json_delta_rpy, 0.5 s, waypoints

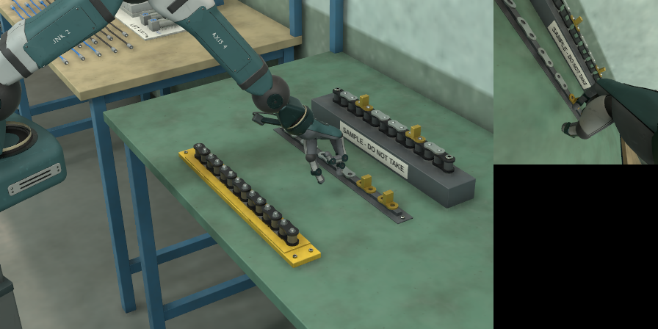R 593 -368 62, -7 -27 -96, 97 -24 0, 20, tips 15 23 125, 15 71 125, 6 44 74. Base. Camera -571 -1299 950, 61 62 -50, 69 -72 -5

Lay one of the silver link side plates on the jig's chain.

{"arm": {"position": {"x": 95.1, "y": 25.6, "z": -24.0}, "rotation": {"roll": 5.2, "pitch": -1.6, "yaw": -1.0}, "grip": 0.21, "thumb": {"thumb_x": -0.1, "thumb_y": 0.0, "thumb_z": 0.0}, "index": {"index_x": -0.1, "index_y": -0.9, "index_z": 0.1}, "middle": {"middle_x": 0.0, "middle_y": 0.1, "middle_z": 0.2}}, "base": {"forward": -0.1, "left": 0.0, "turn_left": 0.0}}
